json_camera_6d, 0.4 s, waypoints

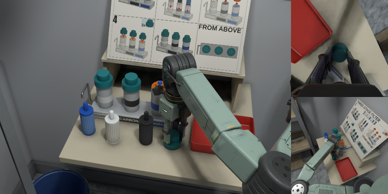R 83 111 1025, -1 76 65, -73 43 -53, 38. Base. Camera 791, 1 -76 -65
{"arm": {"position": [0.083, 0.111, 1.025], "rotation": [0.680, 0.481, -0.553, -0.733, 0.433, -0.525], "gripper": 0.038}, "base": [0.000, 0.000, 0.000]}

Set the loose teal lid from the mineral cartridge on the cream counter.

{"arm": {"position": [0.083, 0.112, 1.025], "rotation": [0.681, 0.481, -0.553, -0.733, 0.433, -0.526], "gripper": 0.055}, "base": [0.000, 0.000, 0.000]}
